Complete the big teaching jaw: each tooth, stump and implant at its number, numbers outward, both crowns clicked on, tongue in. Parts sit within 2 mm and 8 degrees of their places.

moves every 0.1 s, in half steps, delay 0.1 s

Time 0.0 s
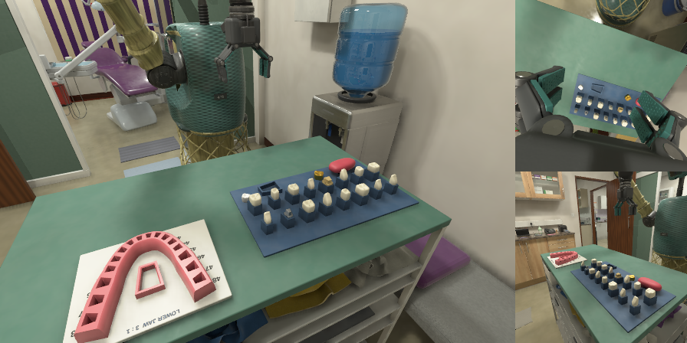C532 R493540436500600500592500540112e382448467

hold
B505500502
B518500507
B531500512
B535500514
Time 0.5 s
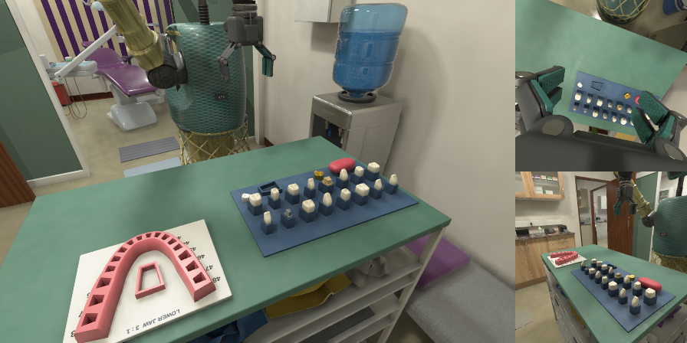C532 R498539431500600500591500542112e387447460

B529500512
B516500507
hold
hold
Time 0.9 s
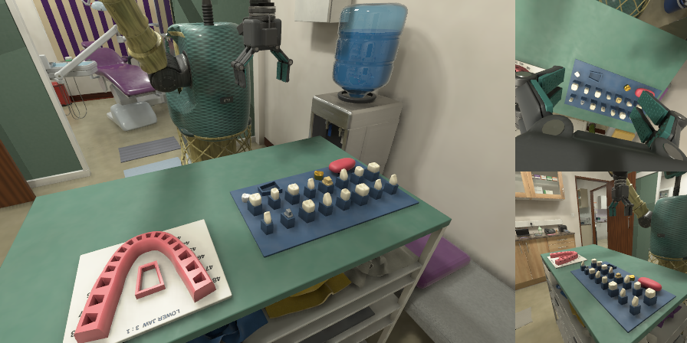C532 R505540425500600500590500544112e393448451

hold
hold
hold
hold
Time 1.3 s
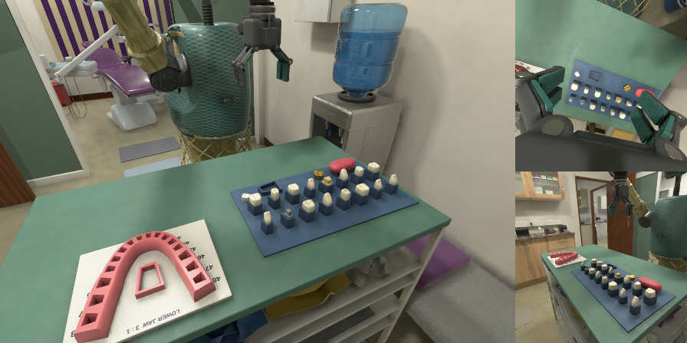C532 R505540424500600500590500544112e393448451

hold
hold
R507512493500510500460
R515522486500522500460
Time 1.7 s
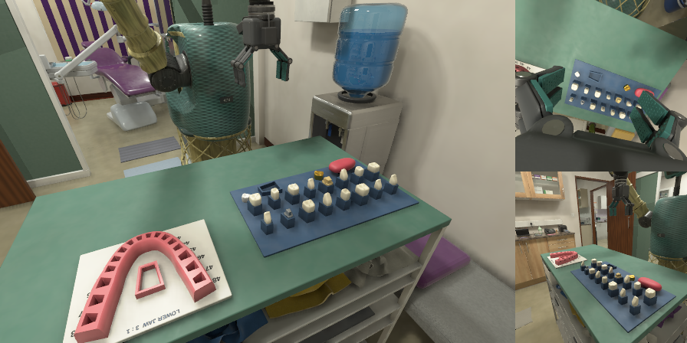C532 R505540424500600500591500541112e394447451

R521530481500528500460
R523534477500532500460
R522536476500534500466e540500499
R521538478498536499500e541502497
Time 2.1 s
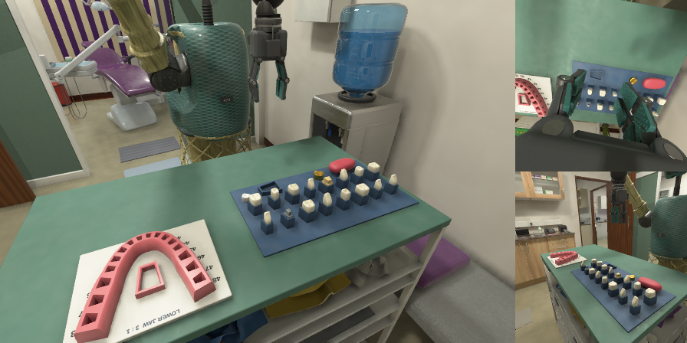C532 R510548419500600501598500519048e403447451

R522538476498536499500
R522538476500534500500
R523538477500534500500
R521538478498534499500
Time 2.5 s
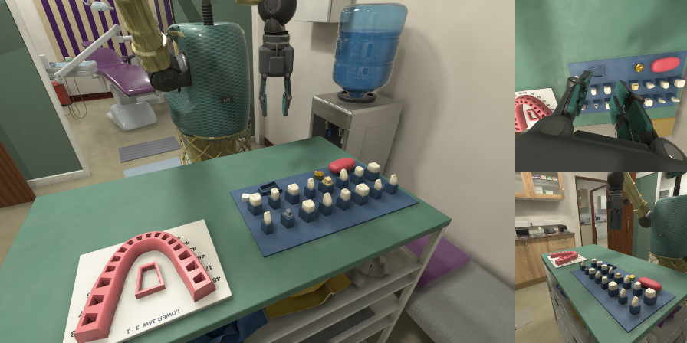C532 R514555414500600501600500496042e410447451

R521536478498534499500e544506499
R521538478500534500500e544508497
R522540479500534500500e546510498
R521538478497534500500e546510501
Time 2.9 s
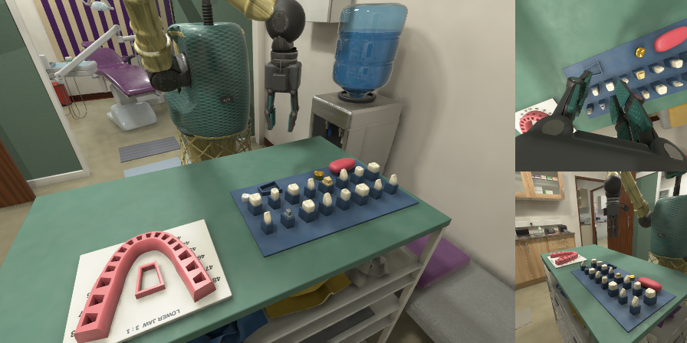C532 R519564409500600501595500467042e423449450

R519538479498536499500
R519538479498536499500
R519540479498534499500
R521542481500534500500
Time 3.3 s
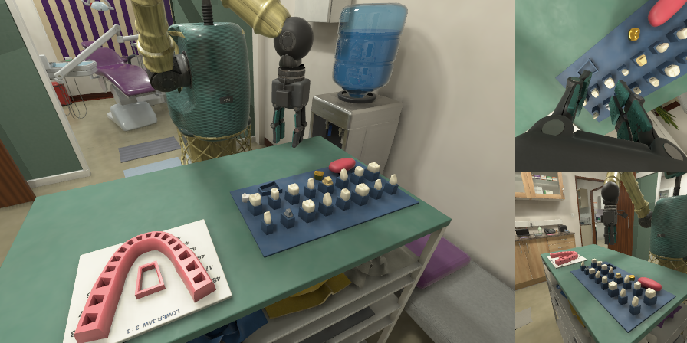C532 R523573404500600500583500444042e433452451

R521540481500534500500
R518540481498534499500e542518496
R515542482498534499500
R515542482500534500500
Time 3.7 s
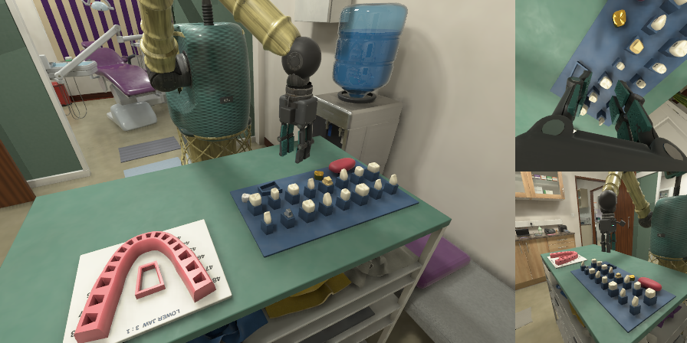C532 R527582400500600500565500424042e442456449

R515544486500534500500
R514546488498534499500
R509540491498532499500
R505534493498526499500
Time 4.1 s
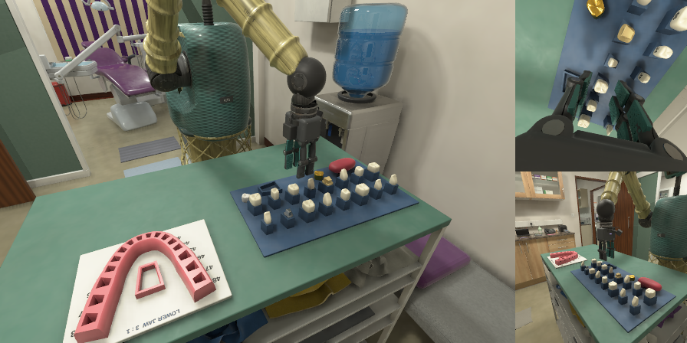C532 R530591397500600500544500410042e452460450

R501520498500514500500
hold
hold
hold
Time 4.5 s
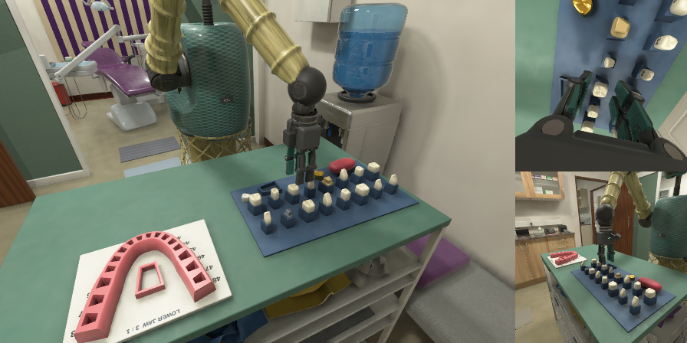C532 R530594396500600500538500408042e454461450

R502500501
hold
R503500502
R502500501e500502497
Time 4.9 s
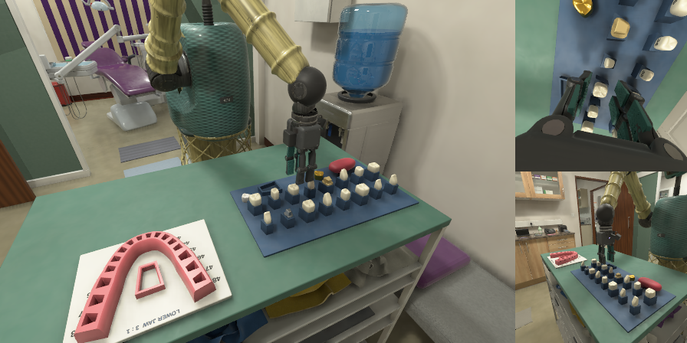C532 R530594396500600500538500408042e454461450

Re498502496
R500500500
hold
R500500500
R498502496500502500500
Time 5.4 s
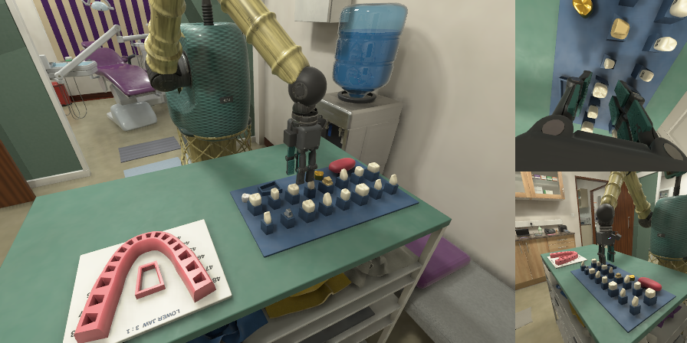C532 R530594396500600500539500408042e454461449

R497508493
R499518494
R500530497
R500540500
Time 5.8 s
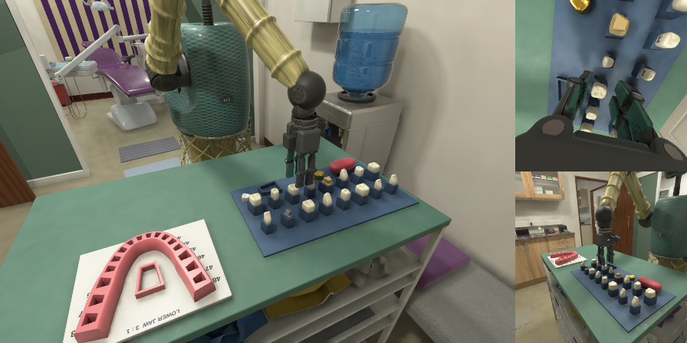C532 R530597395500600500538500407042e454462449

R499538502e511518488
R500528500e507514490
R500514500e503506495
Re503502500
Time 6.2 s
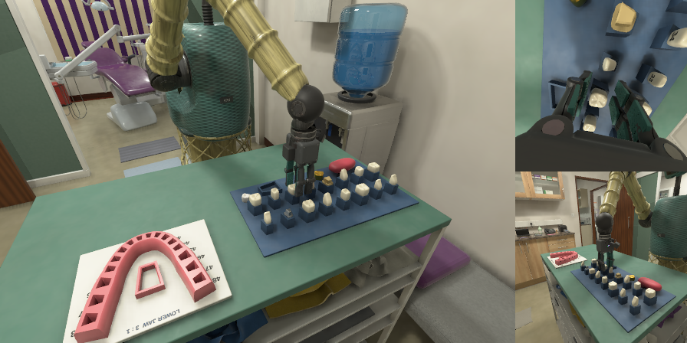C532 R530604395500600500538500407042e457466446

hold
hold
R499500502500500500478
hold
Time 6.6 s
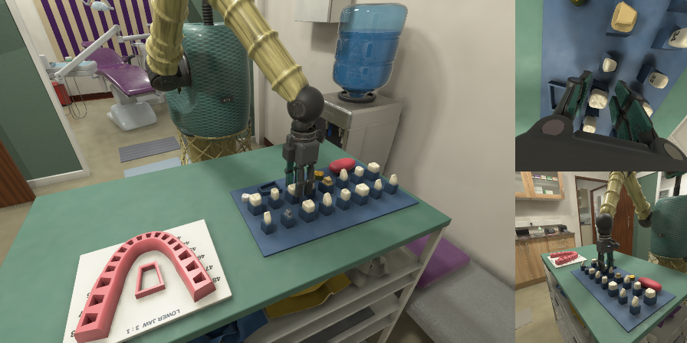C532 R530604395500600500538500407041e457466446

hold
hold
R500490500
R500474500
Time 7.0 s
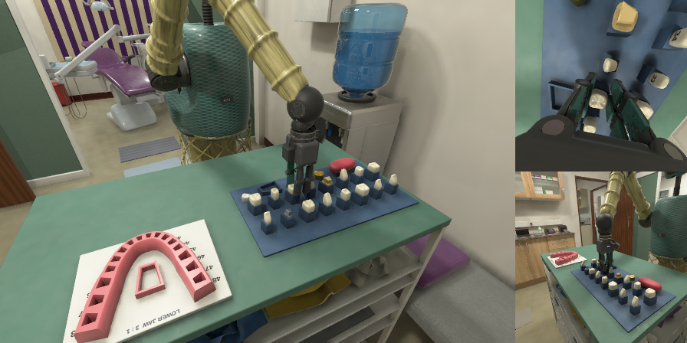C532 R530604395500600500538500407027e457466446

R500456500
R500444500e480474515
R495436494499496502500e470474511
R482436485499488502500
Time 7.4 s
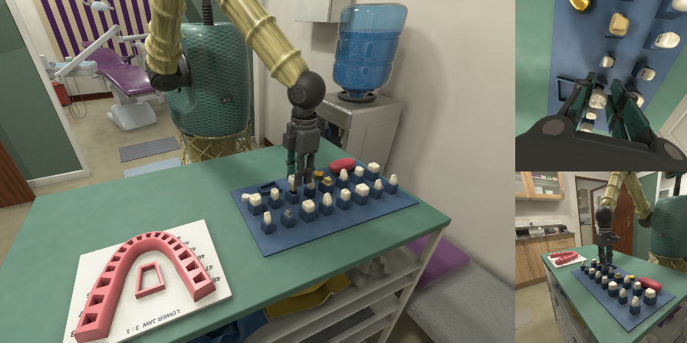C532 R529593395500600500539500408027e453461449

R464440467500480500500
R441452449500474500500
R424468434502470501500e418500460
R419482431502470501500e416510453
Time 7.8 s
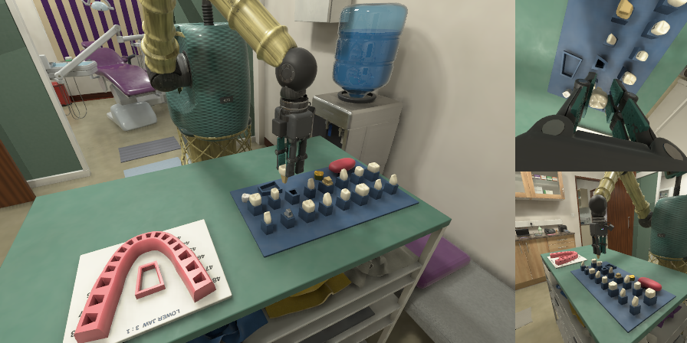C532 R518582385500600500555500417027e438458445

R419492431500470500500
R419496431500470500500
R419498431499470502500e427522461
R419500431499470502500
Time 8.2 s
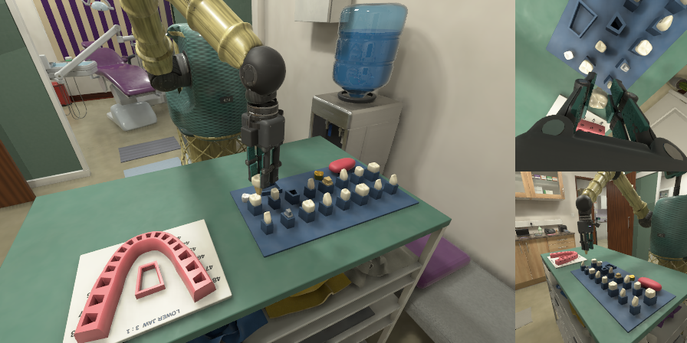C532 R500581370500600500573500431027e421462436

R417502430500470500500
R419500431500468500500
R419498431499468502500e433532467
R419498431499470502500e433534470
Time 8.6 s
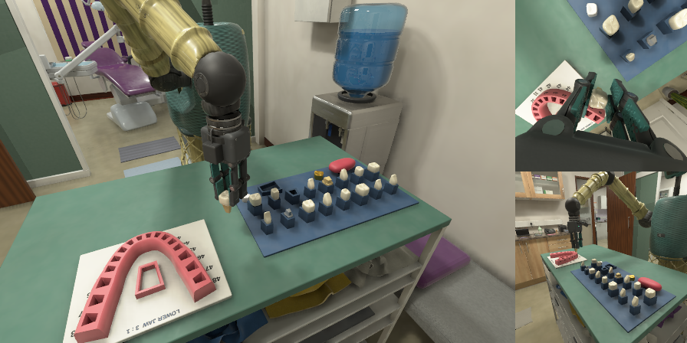C532 R482581355500600500587500450027e406468429

R417500430499470502500e438534473
R419500431500470500500e444534475
R419498431500470500500e446536476
R421500432499470502500e450538477
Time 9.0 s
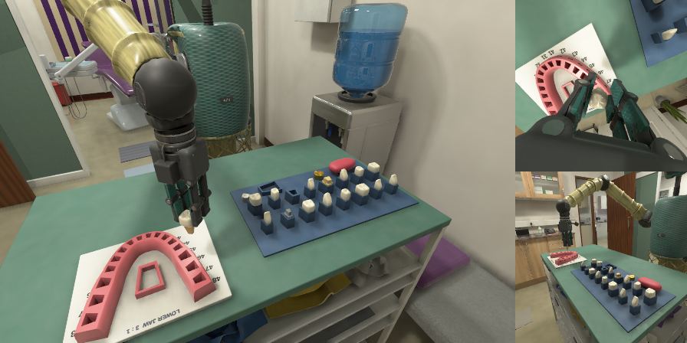C532 R465581340501600501596500471027e393476423

R419500431499470502500e453538479
R419500431499470502500e458540480
R419500431499470502500e459542481
R419498431499470502500
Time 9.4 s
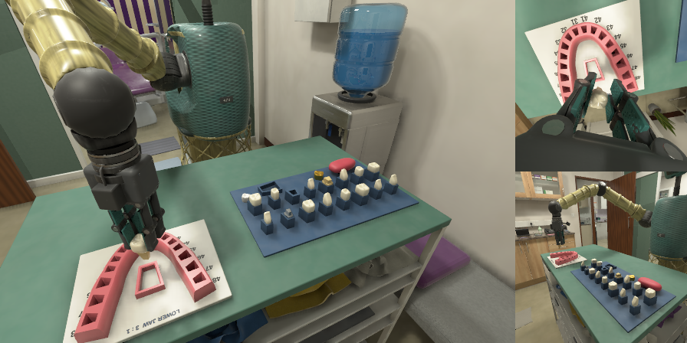C532 R449581327500600500600500491027e385483420

R422502433500470500500
R424508437500470500500
R439518447497476500500
R461526468497484500500
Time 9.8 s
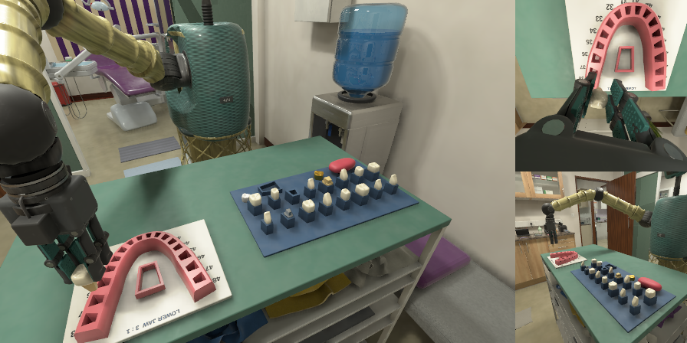C532 R432582313500600501599500513027e379492415

R485524487499490502500
R497510498
hold
hold
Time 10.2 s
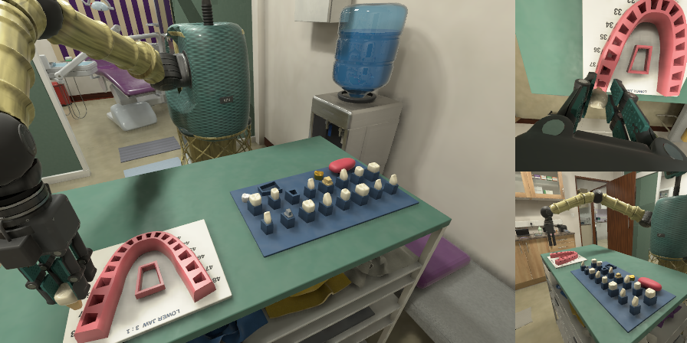C532 R428586309500600500598500519027e378497413

hold
hold
R507500500
R509500501e500506497
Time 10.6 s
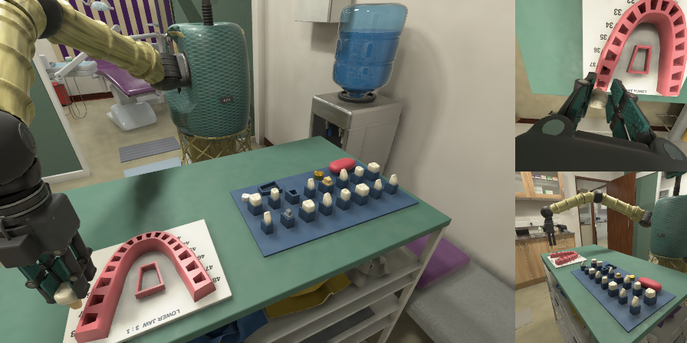C532 R429586309500600500598500519027e378497413

R509506501
R504516501498498499500
R502530501
R500538503500500500500
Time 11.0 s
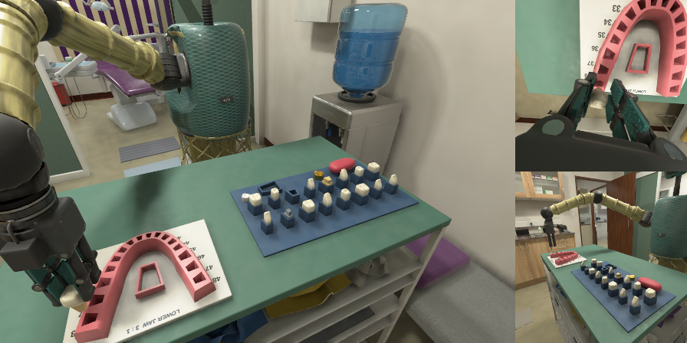C532 R430590309500600500598500520027e378498412

R502540501
R502536501
R502532501
R502528501
